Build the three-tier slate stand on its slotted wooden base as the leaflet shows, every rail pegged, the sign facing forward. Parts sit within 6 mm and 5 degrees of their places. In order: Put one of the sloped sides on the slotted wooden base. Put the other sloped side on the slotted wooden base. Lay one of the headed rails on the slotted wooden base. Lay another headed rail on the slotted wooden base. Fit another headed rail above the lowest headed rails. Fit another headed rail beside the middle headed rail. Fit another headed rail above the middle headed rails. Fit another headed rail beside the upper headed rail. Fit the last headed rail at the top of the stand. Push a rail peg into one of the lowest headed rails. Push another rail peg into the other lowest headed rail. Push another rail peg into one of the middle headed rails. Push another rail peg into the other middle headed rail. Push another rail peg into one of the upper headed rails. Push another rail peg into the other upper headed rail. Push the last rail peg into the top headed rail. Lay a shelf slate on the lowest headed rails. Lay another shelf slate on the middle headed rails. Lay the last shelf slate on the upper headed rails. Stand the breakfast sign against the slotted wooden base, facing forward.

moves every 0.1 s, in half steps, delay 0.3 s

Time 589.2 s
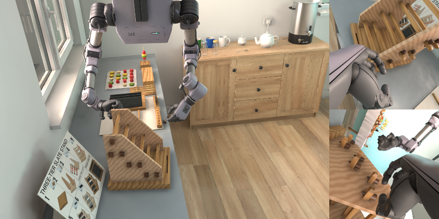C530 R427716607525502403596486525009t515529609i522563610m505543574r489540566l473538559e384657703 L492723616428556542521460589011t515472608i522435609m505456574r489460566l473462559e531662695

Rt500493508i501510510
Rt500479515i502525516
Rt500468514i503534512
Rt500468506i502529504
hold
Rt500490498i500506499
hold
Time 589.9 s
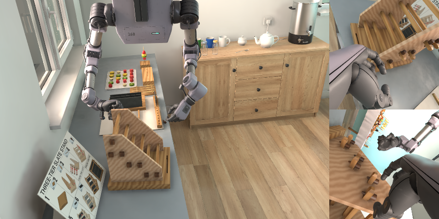C530 R427716607525502403596486525041t515510624i524588626m505543574r489540566l473538559e384657703 L492723616428556542521460589011t515472608i522435609m505456574r489460566l473462559e531662695

hold
hold
R499500502501500503500i500499500
R501506513502496511500t501503501i500497500
R505512527500490523500t500506501i499494500
R505516538499486530500t500509501i499494499
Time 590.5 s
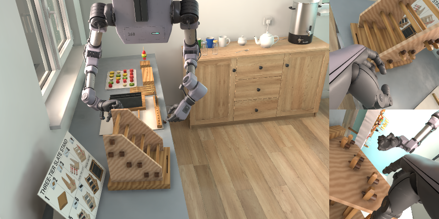C530 R427716607525502403596486525070t515488623i526603625m505543574r489540566l473538559e384657703 L492723616428556542521460589011t515472608i522435609m505456574r489460566l473462559e531662695

R503518542500484534500t500511501i500494499
R500520540501484537500t500511500i499493499
R497522542501482537500t500511500i499492500
R492524542500482534500t500510500i499490500
R490524543500482534500t500510500i499489500
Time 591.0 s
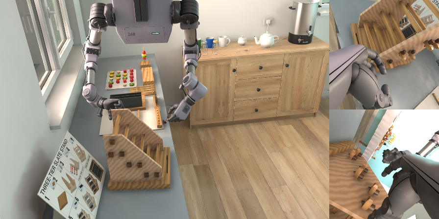C530 R428719614532507405595502532058t515496624i525593626m505543574r489540566l473538559e383652707 L492723616428556542521460589011t515472608i522435609m505456574r489460566l473462559e531662695

R486526542500482534500t500510500i499489500
R484526541500482534500t500509500i499489500
R482524540500480534500t500508500i499489500
R480524542500480534500t500507500i500494500
R477524538499480532500t500509500i500494500
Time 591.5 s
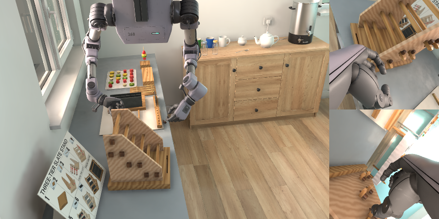C530 R426726626544520412580535548032t515513625i523578626m505543574r489540566l473538559e382647713 L492723616428556542521460589011t515472608i522435609m505456574r489460566l473462559e531662695

R473526537499480532500t500501499i500496499
R471524536500478534500t500505499i499490498m500500498r500500498l500500498
R471522536500478534500t500502500i500499500m500500501r500500501l500499500
R469522535499478532500t500503500r500500501l500500501
R468522533499478532500t500501500i500501500m500500501r500500501l500500501
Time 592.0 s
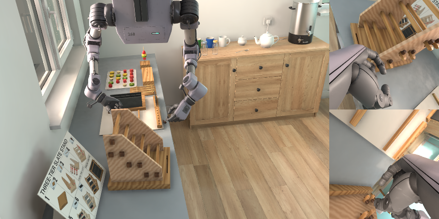C530 R420733637552534421556557561015t515525625i522566626m505543574r489540566l473538559e384643717 L492723616428556542521460589011t515472608i522435609m505456574r489460566l473462559e531662695

R464522531500476532500t500505499i499495499m500500498r500500498l500501499
R464520531500476532500t499500500i500499500m500501500r500500499l500500499
R463518529499476532500t500504499i500497499m500500499
R464516527499476530500t500499501i500504501m500500501r500500501l500500501
R465516525499474530500
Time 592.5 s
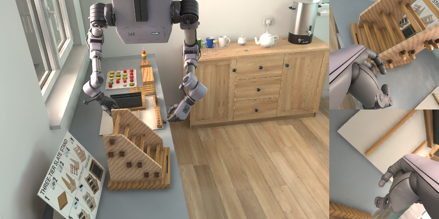C530 R412740647555549432523569569010t515528624i522562625m505543574r489540566l473538559e388640721 L492723616428556542521460589011t515472608i522435609m505456574r489460566l473462559e531662695

R465514523499474530500r500500501
R464512521499474530500
R463510518500474528500
R464508516500474528500
R466506515502474529500
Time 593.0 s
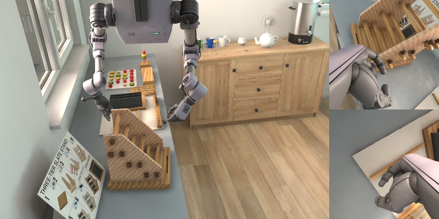C530 R402745654554563445486571569011t515528625i522564626m505543574r489540566l473538560e392640723 L492723616428556542521460589011t515472608i522435609m505456574r489460566l473462559e531662695

R467506513502472529500
R467504509500472528500
R467502507500472528500
R470502506500472528500
R473500503503470527500
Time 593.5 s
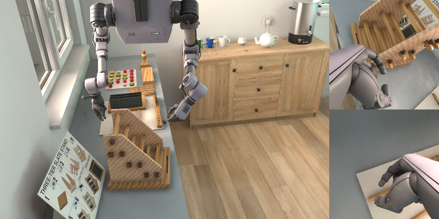C530 R392747659549577459453563562011t515528625i522564626m505543574r489540566l473538560e397640724 L492723616428556542521460589011t515472608i522435609m505456574r489460566l473462559e531662695

R475498503503470527500
R476498501503470527500
R478498500503470525500
R480496497503470525500
R482494495503470525500
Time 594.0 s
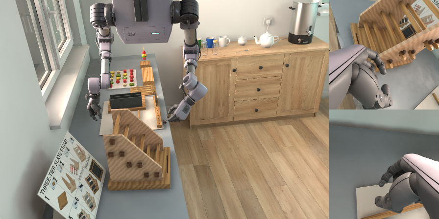C530 R384748661538588472424547545011t515528625i522564626m505543574r489540566l473538560e403641724 L492723616428556542521460589011t515472608i522435609m505456574r489460566l473462559e531662695

R485492494503470525500
R488492493503468525500
R488492491504468523500
R493492491504470523500
R496490488504470523500
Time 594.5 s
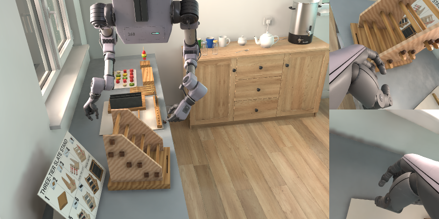C530 R378746661524596484406527522011t515528625i522564626m505543574r489540566l473538560e408642724 L492723616428556542521460589011t515472608i522435609m505456574r489460566l473462559e531662695

R498490489505468521500
R501488487507468522500
R502488488506468524500
R508488486505468521500
R509488486507468522500
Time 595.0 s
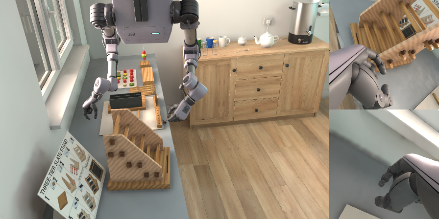C530 R376744659508599492400508497011t515528625i522564626m505543574r489540566l473538560e412643724 L492723616428556542521460589011t515472608i522435609m505456574r489460566l473462559e531662695

R511488487507470522500
R515488484507468522500
R515488484507468520500
R518488486507468520500
R520488486507468520500
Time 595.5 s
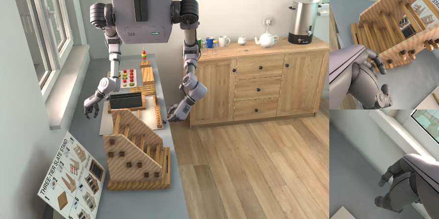C530 R377741655487599498407487465011t515528625i522564626m505543574r489540566l473538560e416642724 L492723616428556542521460589011t515472608i522435609m505456574r489460566l473462559e531662695

R525488486507468520500
R525488486507468520500
R527486487509468521500
R526488488508472518500
R523490490506476513500
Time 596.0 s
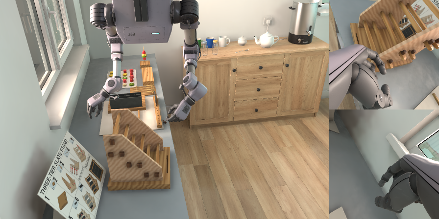C530 R381738651470595499423475441011t515528625i522564626m505543574r489540566l473538560e419642725 L492723616428556542521460589011t515472608i522435609m505456574r489460566l473462559e531662695

R512496496503486508500
R503498499
hold
R500500500
hold
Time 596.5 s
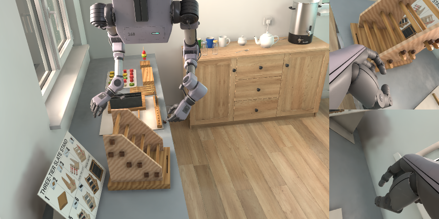C530 R387734648455589496446469422011t515528625i522564626m505543574r489540566l473538560e421640725 L492723616428556542521460589011t515472608i522435609m505456574r489460566l473462559e531662695

B497503501
B492509502
B486516504
B480523506
B475529508
B471533509
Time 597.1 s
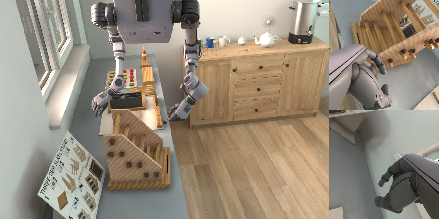C530 R388734649455589496446469422011t515528625i522564626m505543574r489540566l473538560e423640726 L494723617428556542521460589011t515472608i522435609m505456574r489460566l473462559e533662696

B466538510
B462543511
B459546512
B456549513
B454551514
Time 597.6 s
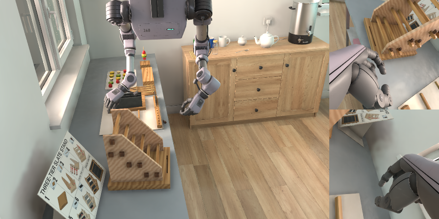C530 R408734661455589494449469420011t515528625i522564626m505543574r489540566l473538560e438640738 L514723632427556539518460590011t515472608i522435609m505456574r489460566l473462559e548662711

B452554515
B452554515
B452553514
B454552513
B455551513
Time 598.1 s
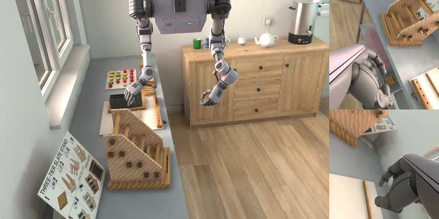C530 R434734678456589492452469418011t515528625i522564626m505543574r489540566l473538560e462640758 L541723654425556536514460591011t515472608i522435609m505456574r489460566l473462559e574662736

B457548513
B460545512
B463541511
B468536510
B472531509
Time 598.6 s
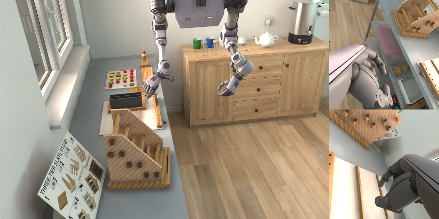C530 R464734700456589490457469415011t515528625i522564626m505543574r489540566l473538560e486640779 L573723682423556532509460591011t515472608i522435609m505456574r489460566l473462559e599662764

B478525507
B484519505
B489513503
B495506501
hold
